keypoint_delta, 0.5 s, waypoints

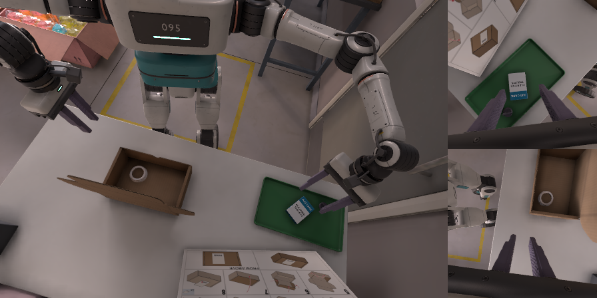R -316 585 321, 13 99 -2, -24 1 -97, 30. L 354 635 134, -23 96 -16, -61 -2 79, 75. Base. Camera 1548, 11 91 40, 99 -12 0

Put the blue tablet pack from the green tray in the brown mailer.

R500501500500499501500499501 L520500497504502501500500498
